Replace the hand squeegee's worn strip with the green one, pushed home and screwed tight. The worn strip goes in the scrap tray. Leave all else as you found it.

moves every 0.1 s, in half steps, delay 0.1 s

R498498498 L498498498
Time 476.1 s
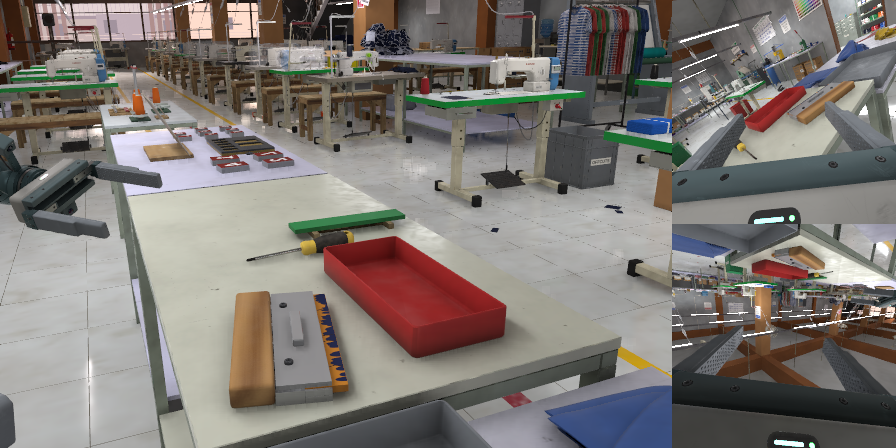C518 R447538317547507588412490547128e359595246 L424559467594507466466529411128e280579494

R498492498 L498492498
R498478500e502480498 L498478498e500482500
R498462500e502464500 L498460500e500464500
R498448500e500450502 L498448500e500448500
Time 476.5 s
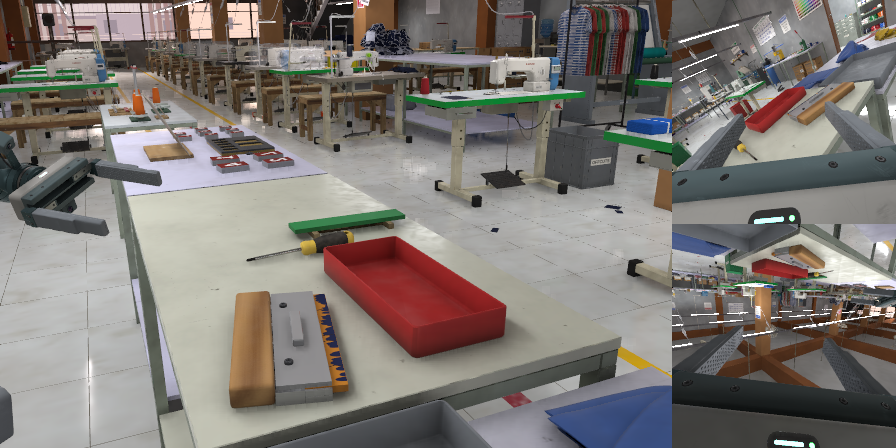C518 R447537317547507588412490547128e360594246 L424558467594507466466529411128e280578494

R498448498e496448504 L498448500e500446498
R498458498e496456504 L498458500e500456498
L498474498e500474498
R498488500
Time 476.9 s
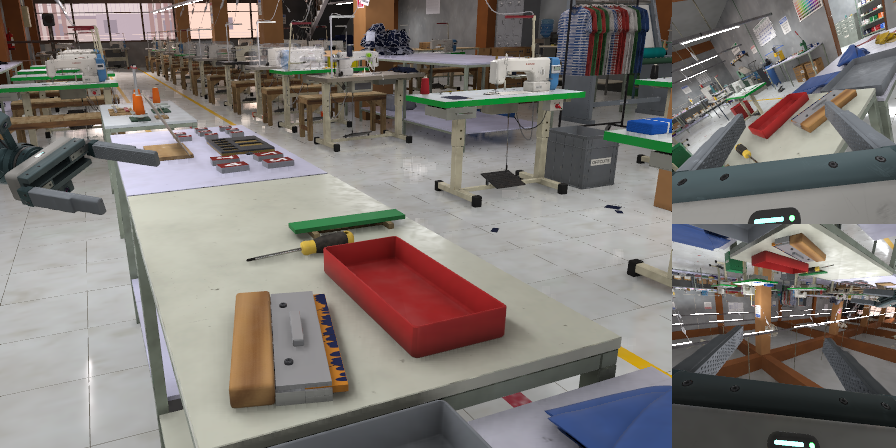C518 R447528317547507588412490547128e360586246 L424550467594507466466529411128e280570494

hold
hold
hold
hold
B501501499
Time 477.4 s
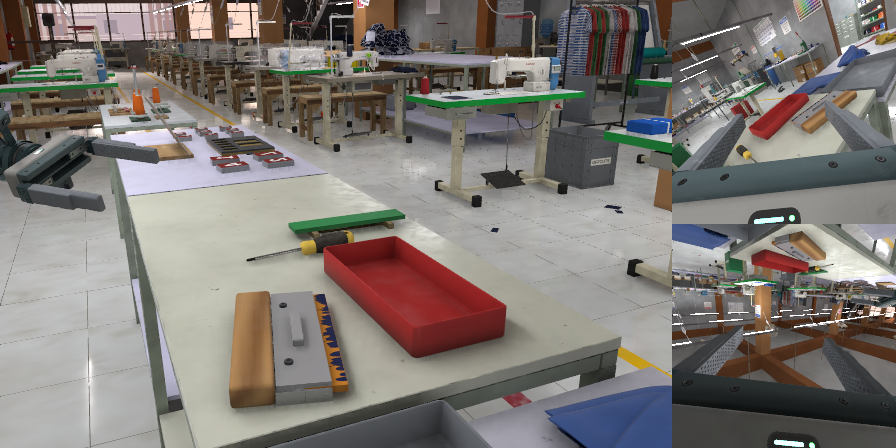C518 R447528317547507588412490547128e359585246 L424549467594507466466529411128e280569494

B504505497
B510512493
B516521488
B522529484
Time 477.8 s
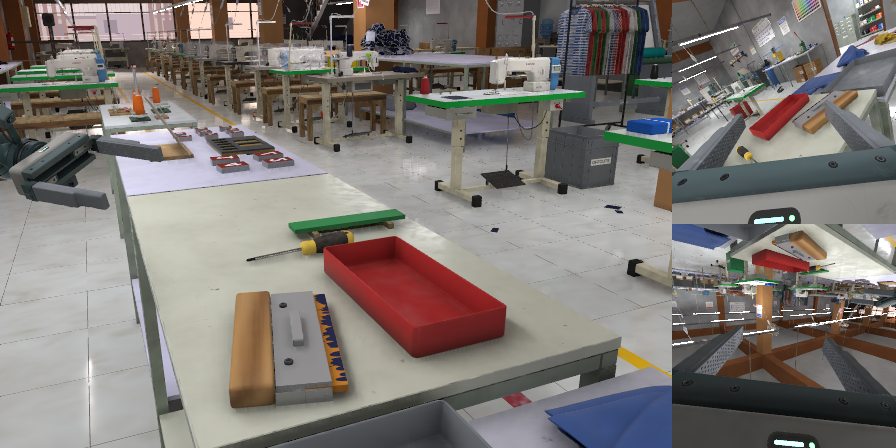C518 R447528318548507587413490548128e359585249 L426549469593507465465530411128e281569497

B528535480
B533540477
B537545474
B540548471
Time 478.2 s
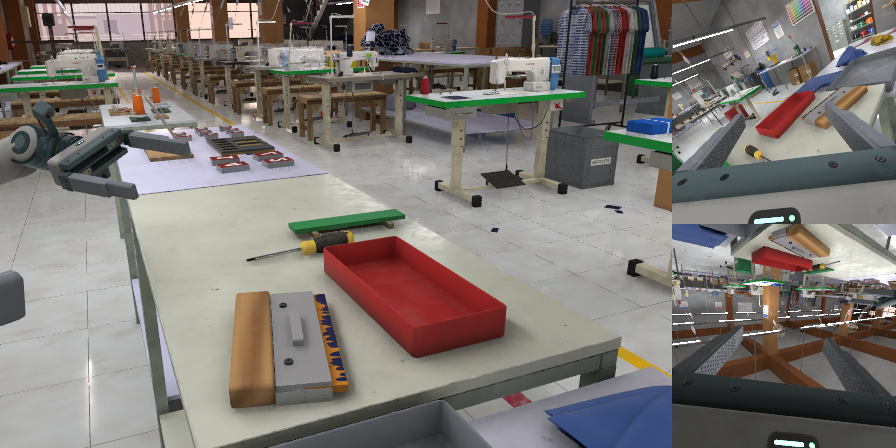C518 R445527331553507584416490554128e353585265 L434549483591507459459529414128e290569518

B542551470
B543552469
B543553469
B542552469
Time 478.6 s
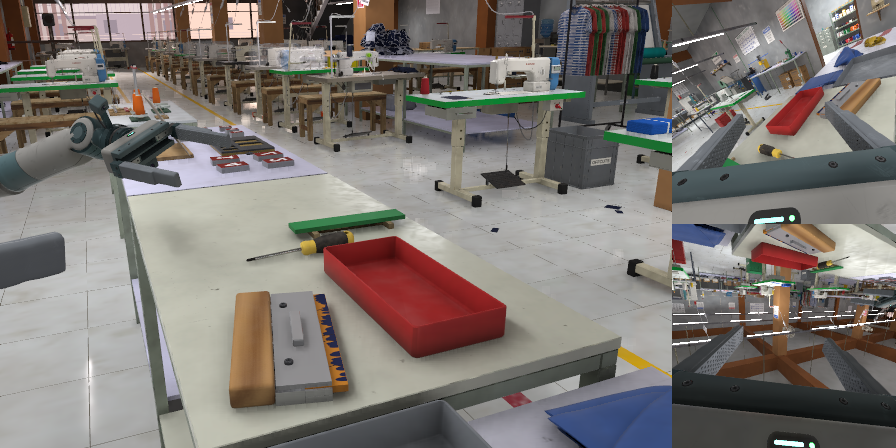C518 R445527346560507580421490560128e347585290 L446549498587507452452529417128e307569547

B540549471
B538546473
B534542476
B530537478
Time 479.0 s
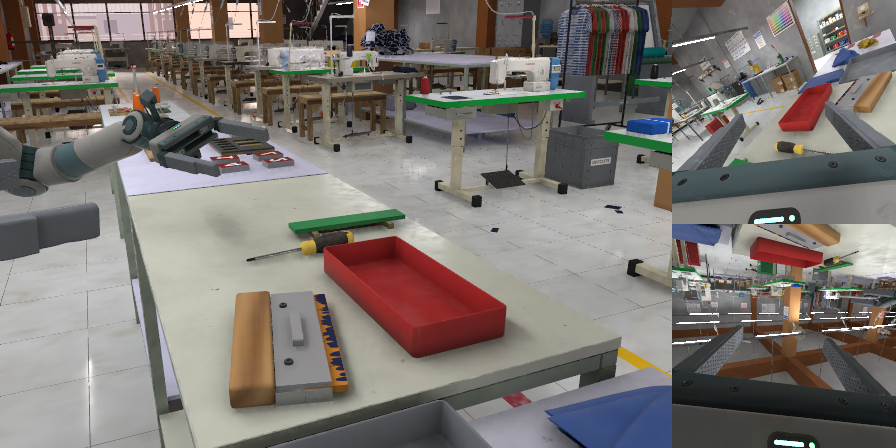C518 R446527365568507573427490568128e343585316 L461549516582507444444529422128e326569575

B524530482
B518523486
B512516491
B507508495
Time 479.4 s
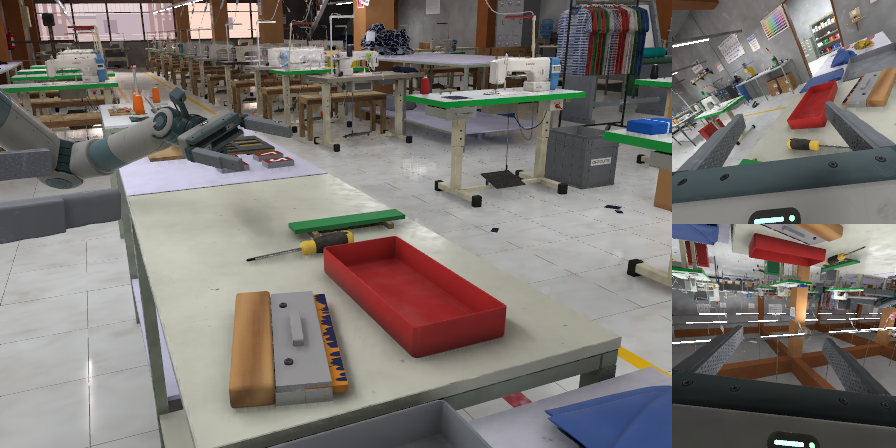C518 R447527374571507570431490572128e341585332 L470549524579507439440529425128e339569592

hold
hold
hold
hold
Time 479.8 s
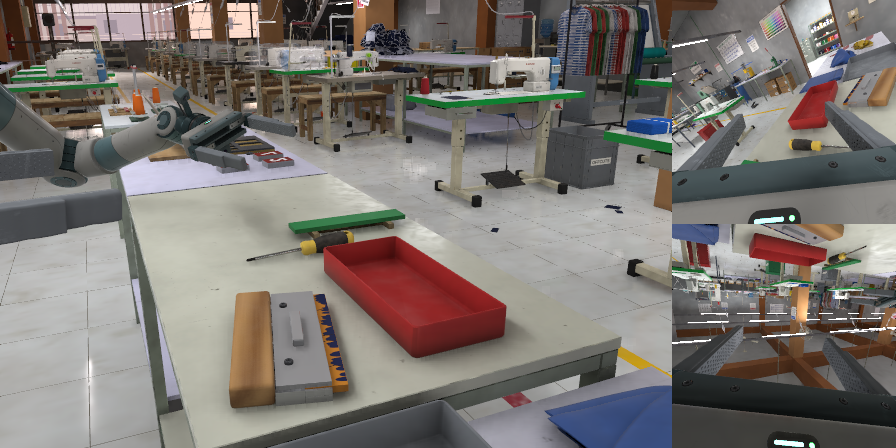C518 R447527374572507569431490572128e341585334 L471549524579507439440529426128e341569594

hold
hold
L498496500502500498500
L502494502504498496500
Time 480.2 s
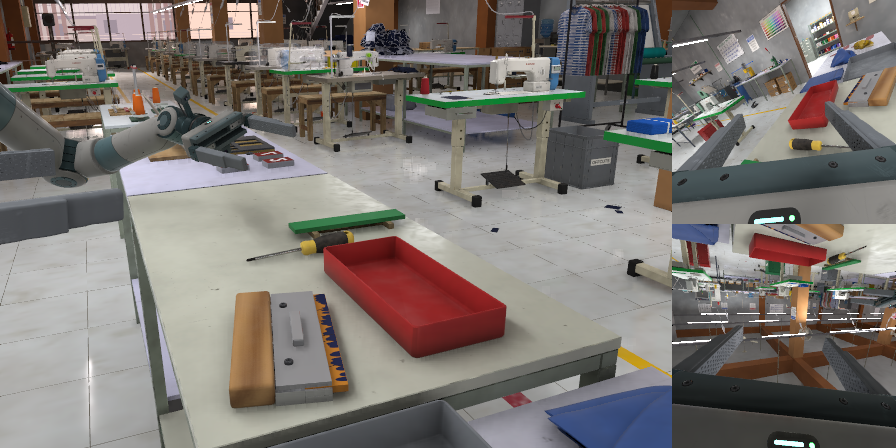C518 R447527374572507569431490572128e341585334 L471549524579507439440529426128e342569594

L506492506510498490500
L512488510516496486500
L518486513521494479500e510494504
L524480515527492473500e514490506
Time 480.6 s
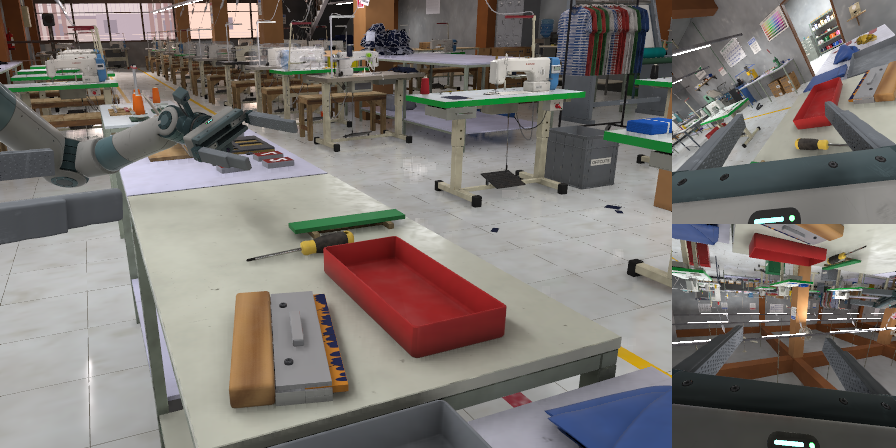C518 R447527374572507569431490572128e341585334 L472548525580506440442535426128e342569594

L529476519533492467500
L531468521541490461500
L533464523547488455500e520488505
L535458525552486450500e522486505
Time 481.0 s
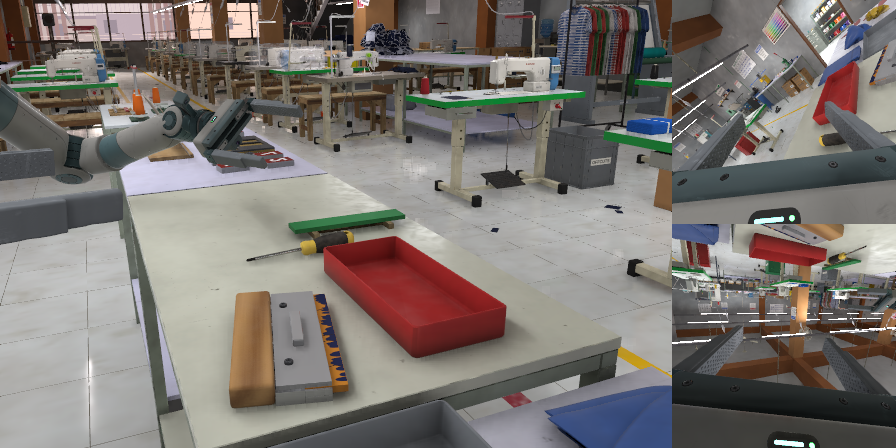C518 R447527374572507569431490572128e341585334 L477544528584502445456560434128e345567595

L535450525558486446500
L535444523564484442500
L533438521570482436500
L531432517576480432500
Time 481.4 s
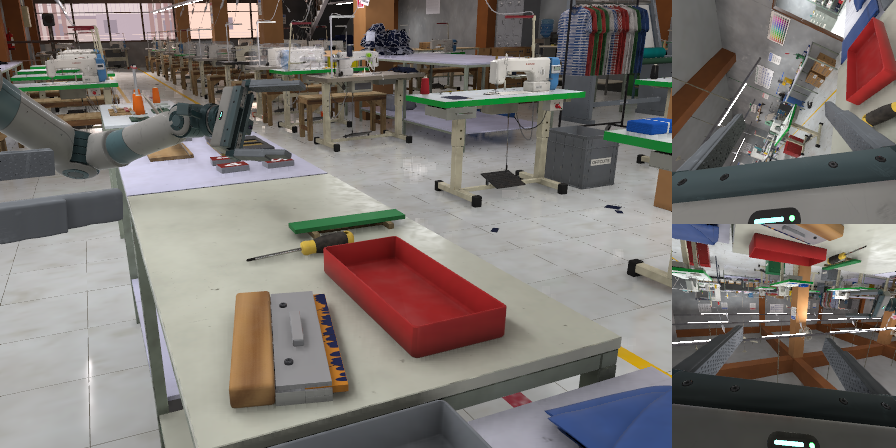C518 R447527374572507569431490572128e341585334 L483536532587492452484589457128e348564596

L526426511582480429500
L520422505586478425500
L514418500590478421500
L506418490594478419500
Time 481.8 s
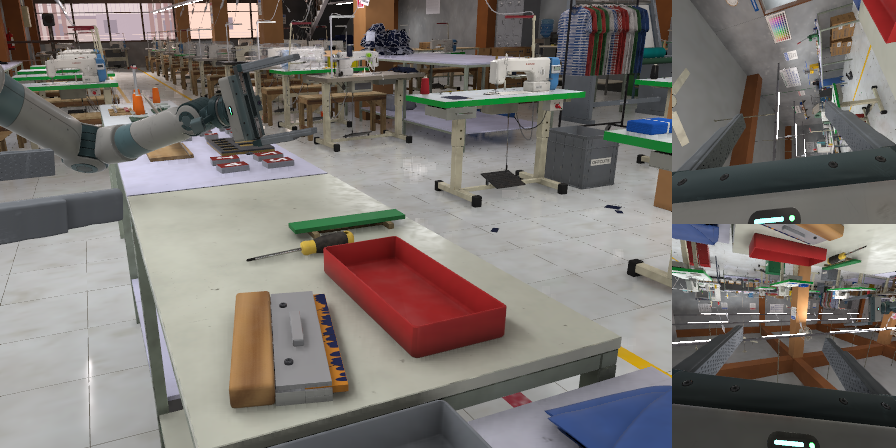C518 R447527374572507569431490572128e341585334 L488525534587478455525597502128e353561597

L499418482597476415500
L491424472599476411500
L485430460599474409500e534468507
L477438453601476405500e534464509
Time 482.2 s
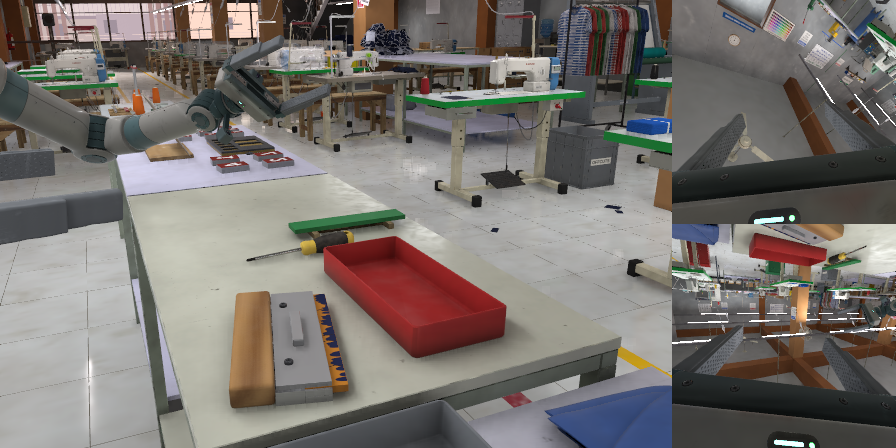C518 R447527374572507569431490572128e341585334 L489512531579464450561559553128e359556599

L470446445601476403500e534460509
L464460439603478401500e534458509
L460474433601480399500e532456509
L458490431599482397500e532456509
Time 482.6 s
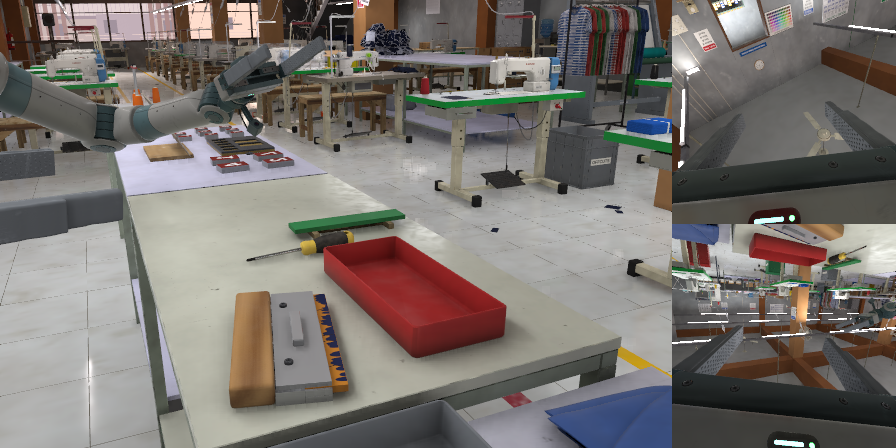C518 R447527374572507569431490572128e341585334 L484504522564457436564483575128e365550600

L456506433597486395500e534454507
L454520435595490395500e530454507
L454536441593494395500e528454507
L456550447591500397500e526454507
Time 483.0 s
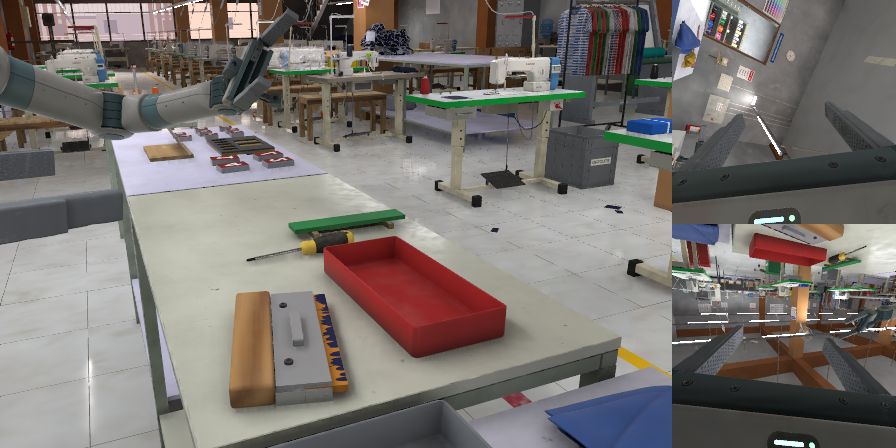C518 R447527374572507569431490572128e341585334 L478504513548463421533424556128e369543601

L459564457587504399500e526454505
L463572467583510401500e524454505
L465580479579514405500e522454505
L470584491577518410500e520454505
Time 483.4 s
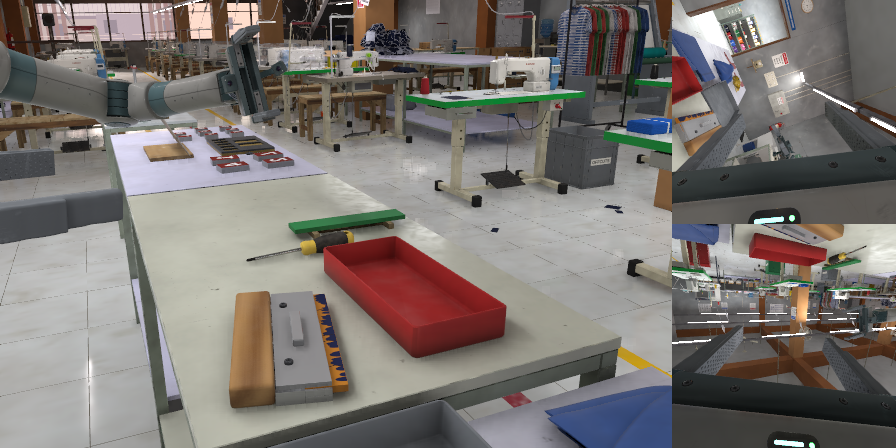C518 R447527374572507569431490572128e341585334 L472513505532484407480403510128e373536603

L474588503573522416500e518458503
L478588515570524422500e518458503
L483586525566528428500e514460504
L485582532562528434500e516464501
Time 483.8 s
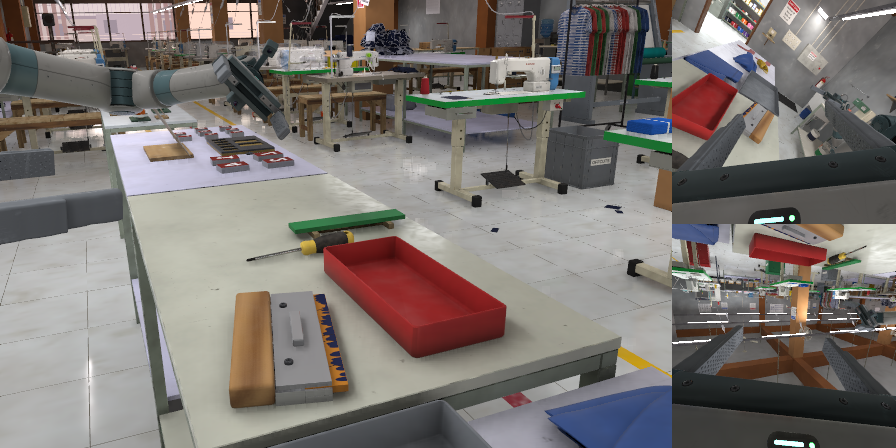C518 R447527374572507569431490572128e341585334 L467530505519515403431432475128e376529603

L487578538556530442500e514464502
L489570542552530448500
L491564546549530454500
L493556546545528461500
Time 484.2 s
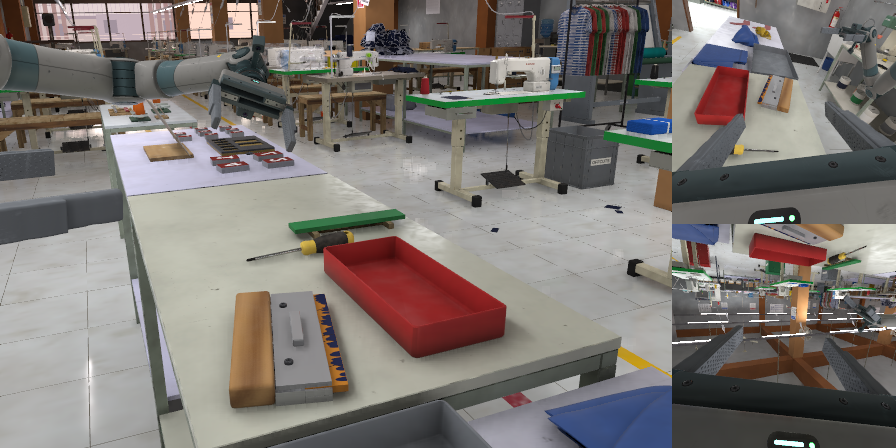C518 R447527374572507569431490572128e341585334 L466542511513540409410467473128e378523604

L495548546539524467500e510474500
L495540542533522473500e510474500
L497532538529520477500
L497526532523516483500
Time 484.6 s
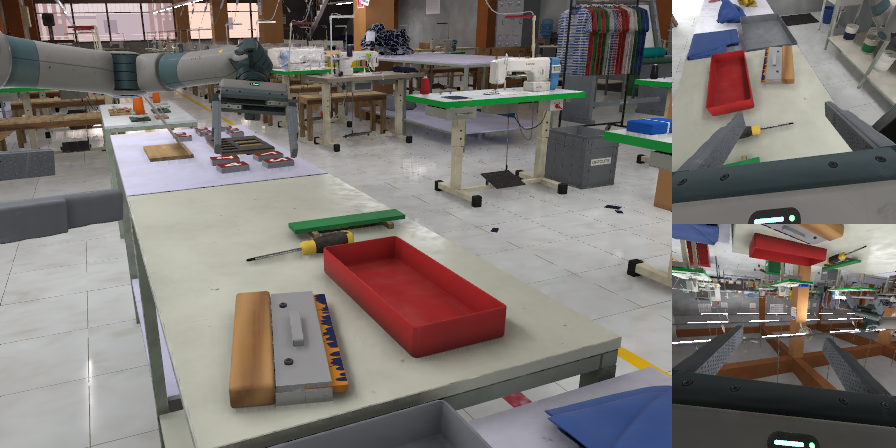C518 R447527374572507569431490572128e341585334 L465550517510555417403488480128e379520604

L497518526518512487500
L499512518512508492500
L496506510508506494500
hold
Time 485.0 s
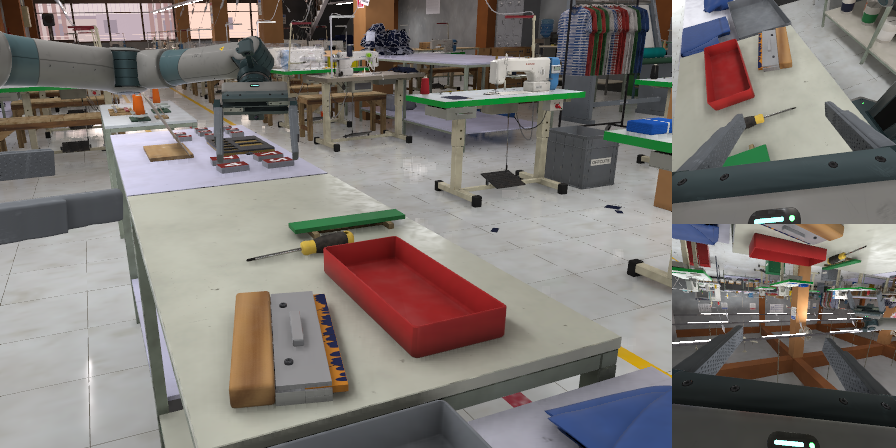C518 R447527374572507569431490572128e341585334 L465554522509563423401499488128e379517604

hold
L498500500
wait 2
L498498500
hold
L496496498
hold
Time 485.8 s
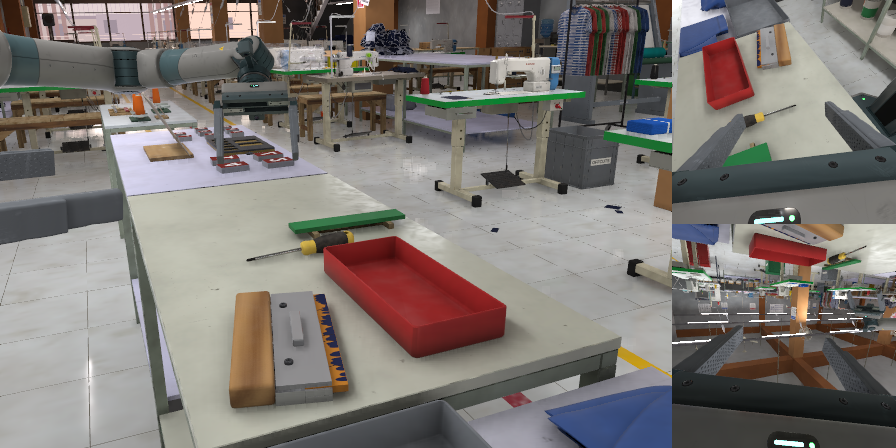C518 R447527374572507569431490572128e341585334 L465554523509564424401500489128e380517604

hold
hold
R544528493498500496460
R590556489494498492460
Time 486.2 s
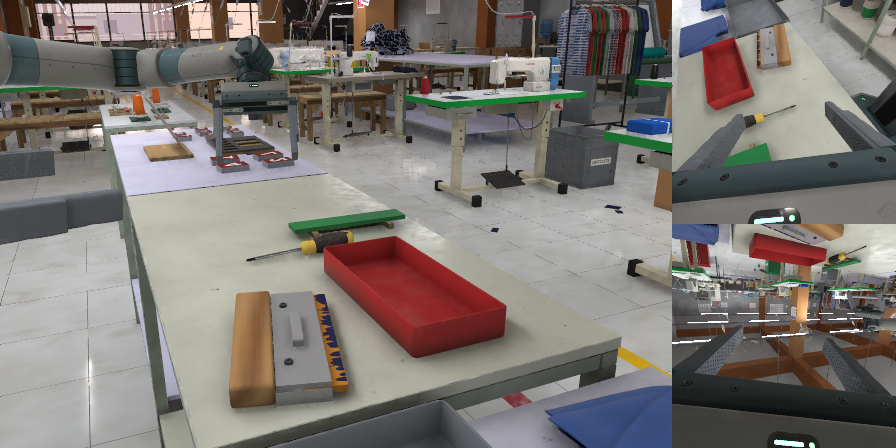C518 R447528374572507569431490572124e341585334 L465554522509564424401500489128e379517604

R624580502492494490460
R633590526488490490474 L500498500
R630590556486486490500
R621584582484482491500
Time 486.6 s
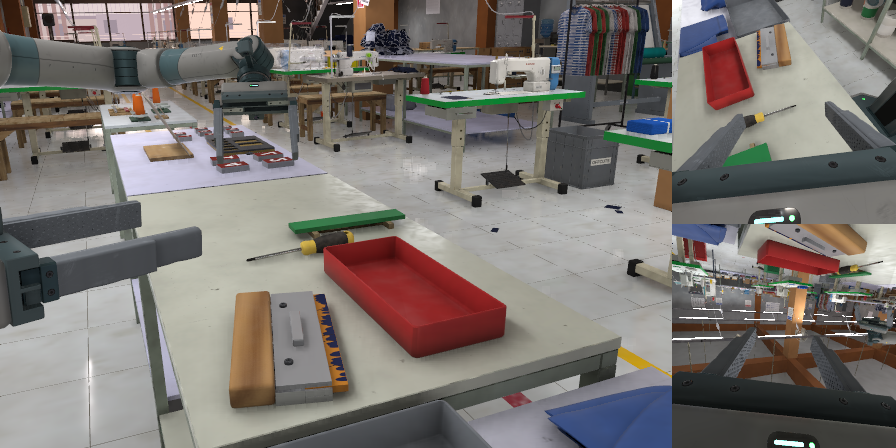C518 R466540376569506572428497569086e353589337 L465554522509564424401500489128e379517604

R611576605482476493500
R602568621480474493500
R590558635480470491500
R581548646480468489500
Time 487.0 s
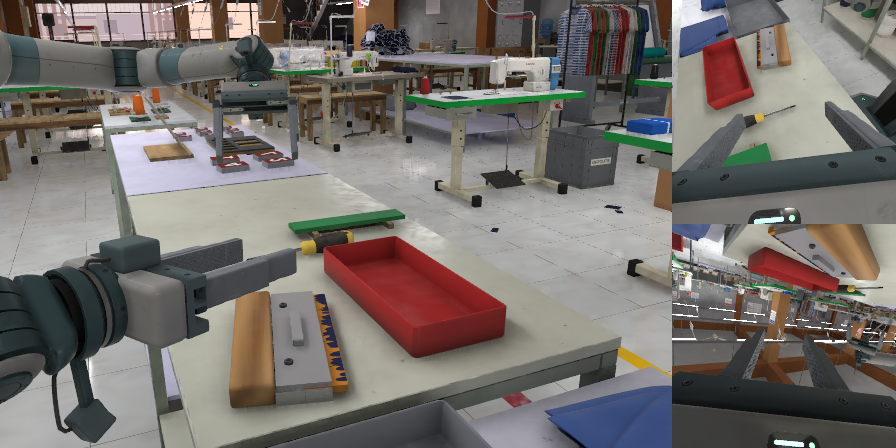C518 R485552392559510580419507559062e372592339 L465554523509564424401500489128e379517604

R571536654480466487500e635496536
R561528660478464485500e639490544
R551518666475462483500e644484552
R541510671475460483500e644476560
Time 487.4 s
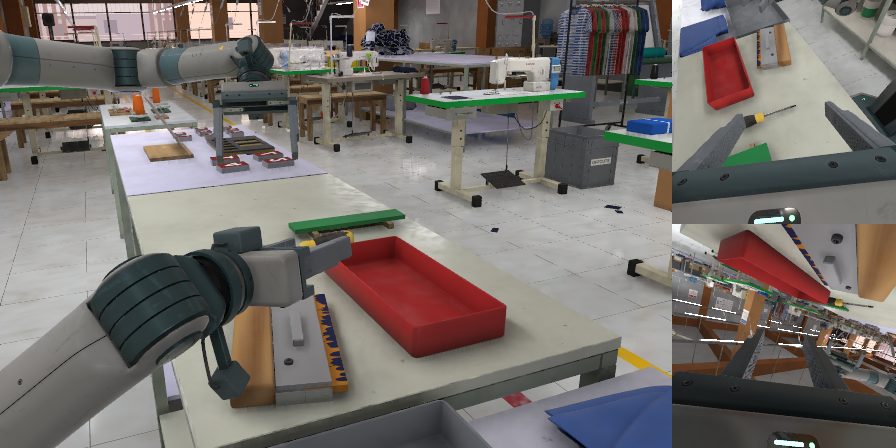C518 R497559417543516589410519540062e393592345 L465554523509564424401500489128e379517604

R531502673475458481500e646470567
R523498673473456479500e644462578
R515494674473452475500e645454588
R507490674471450473500e641446598
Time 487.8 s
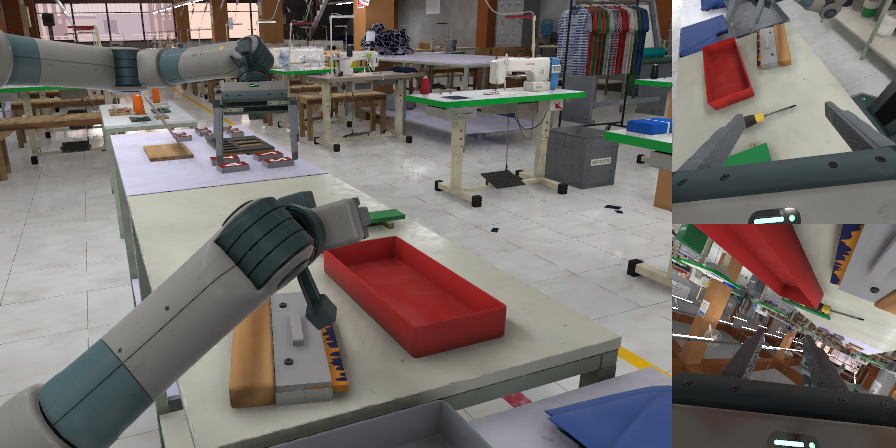C518 R503560445524525594407533515062e415588355 L465554523509564424401500489128e379517604

R497488674471446469500e637436608
R491486672469444467500e634426618
R481484671465440463500e630412630
R475484667461434459500e626396640
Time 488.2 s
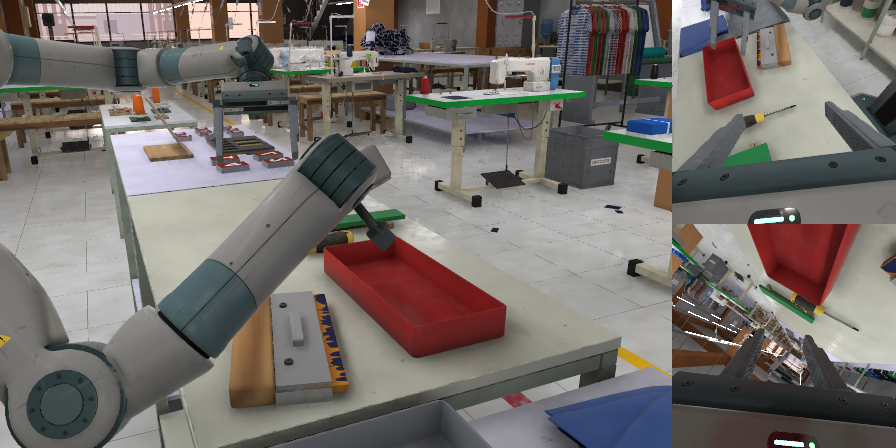C518 R503559474500538593414548481062e438579371 L465554523509564424401500489128e379517604

R469488661457426453500e621374654
R465494651450420448500e609356665
R468508631444414442500e591342671
R473524605438412440500e569338672
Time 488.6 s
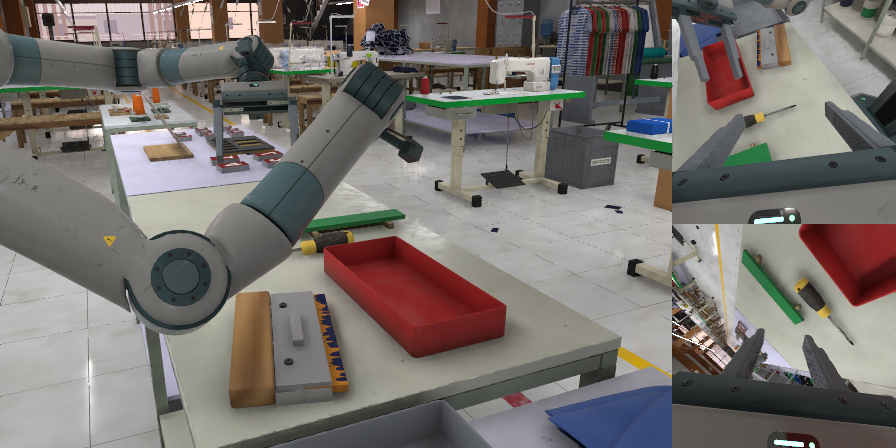C518 R498558500477562575446556437062e457561395 L465554523509564424401500489128e379517604

R488548568432412440500e543346663
R505568536428414440500e519362655
R526578499422418442500
R539570477422426446500
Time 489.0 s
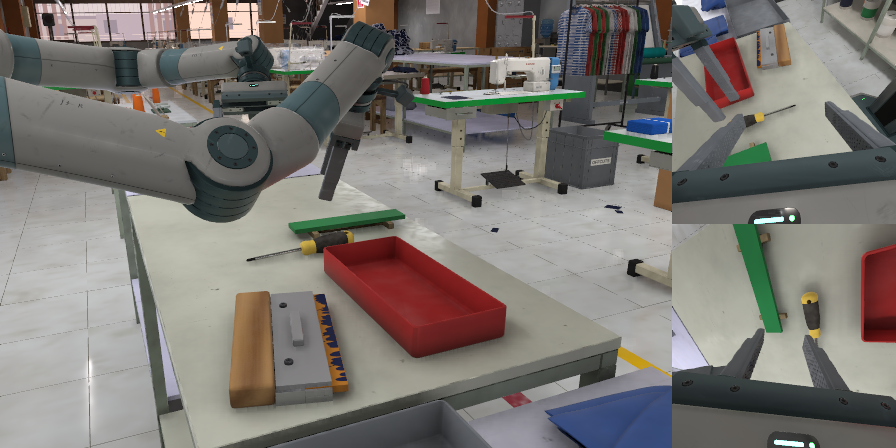C518 R497567513475591532503534406062e466536422 L465554523509564424401500489128e379517605

R535544471441448460500
R523520477
hold
hold
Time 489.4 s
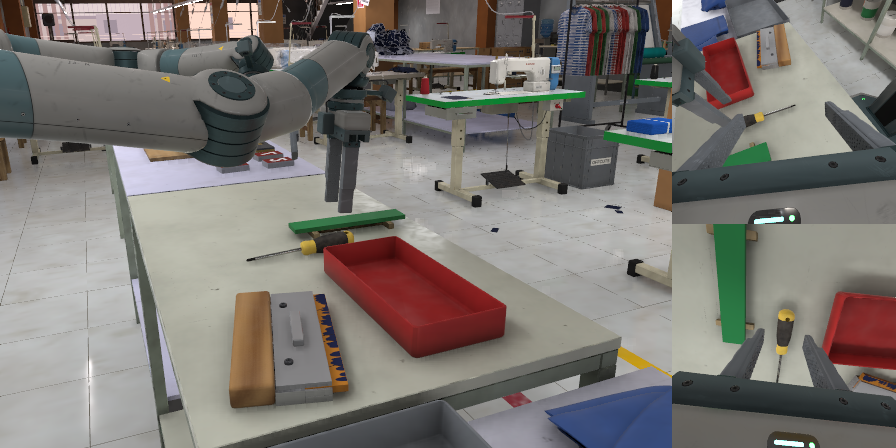C518 R502575509491600497534501406062e465523438 L465554523509564424401500489128e379517605

hold
hold
hold
hold
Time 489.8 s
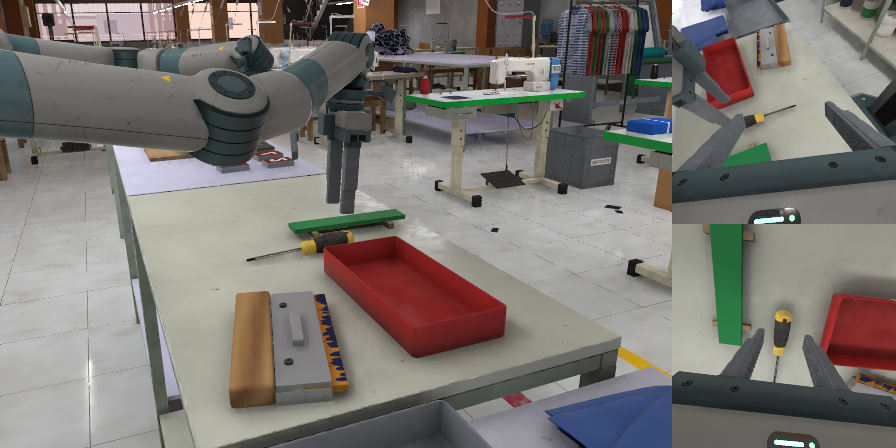C518 R502575509492600497534500406062e465523438 L465554523509564424401500489128e379517604

R494496496
hold
hold
hold
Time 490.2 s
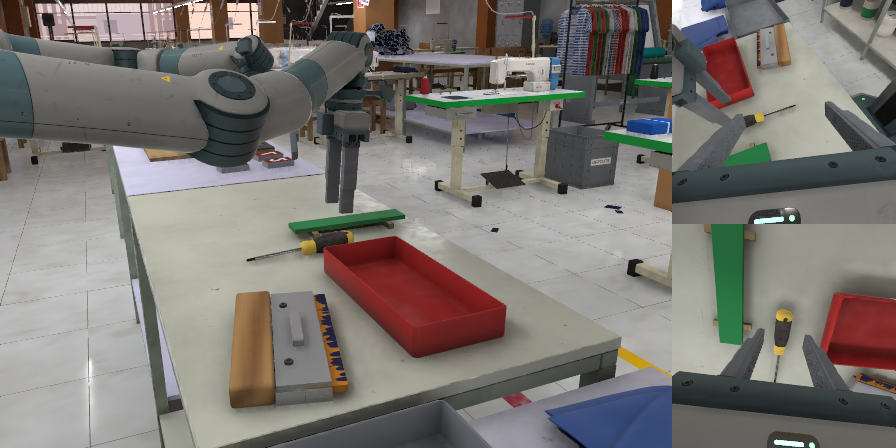C518 R502575509492600497534500406062e465523438 L465554523509564424401500489128e379517605

hold
R490542496500498500500e498514496
R484584495e496536490
R484598493
R488582494
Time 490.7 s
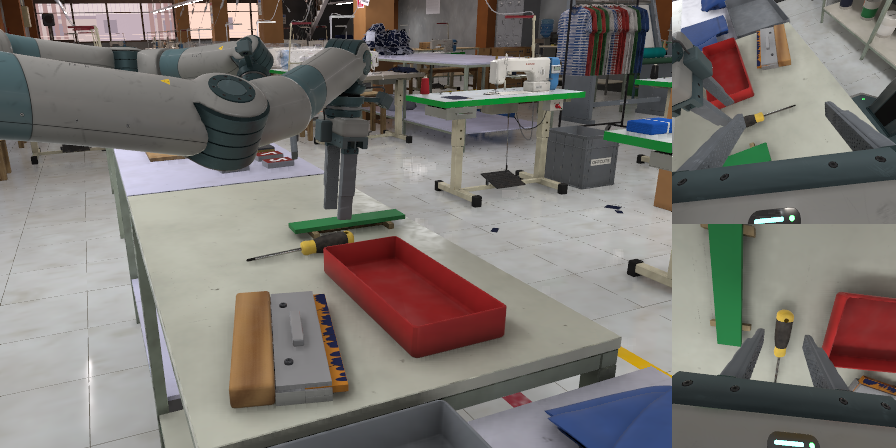C518 R501580509492600497535500406062e465525437 L465554523509564424401500489128e379517605

R492560496
R494548498
R496530498
hold
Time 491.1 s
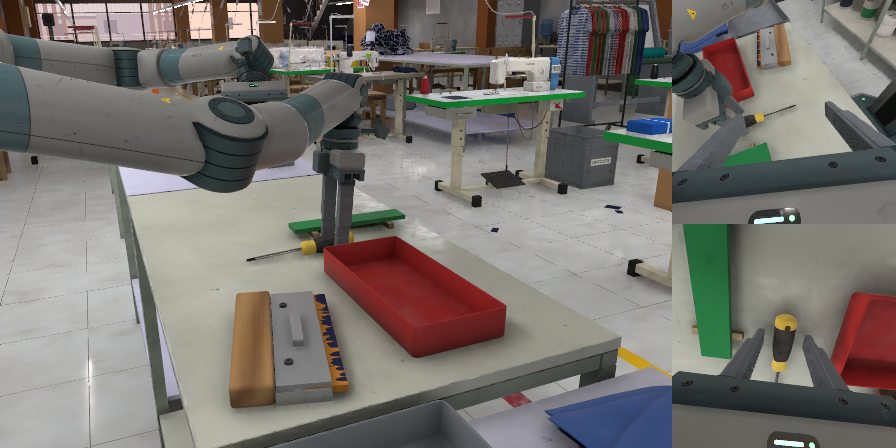C518 R499592508492600497535500406062e464531436 L465554523509564424401500489128e379517605

R498504496
hold
hold
hold
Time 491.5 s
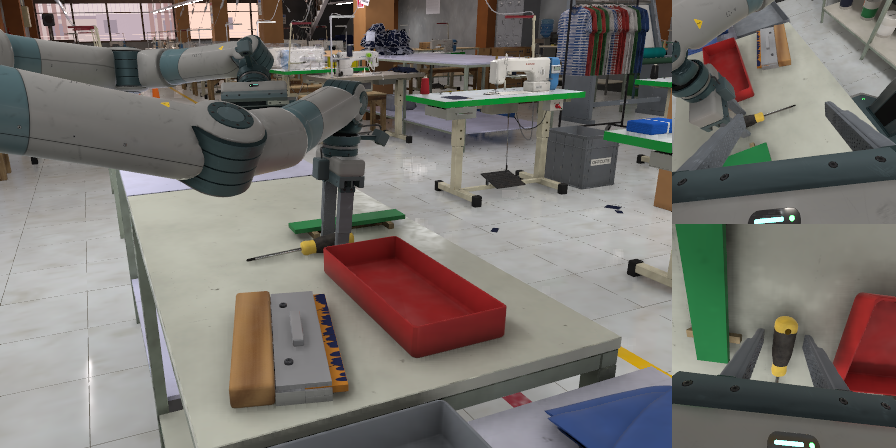C518 R499594508492600497535500406062e463532436 L465554523509564424401500489128e379517605

hold
hold
R500498496
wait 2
R498496496500500500460
R498496498500500500460
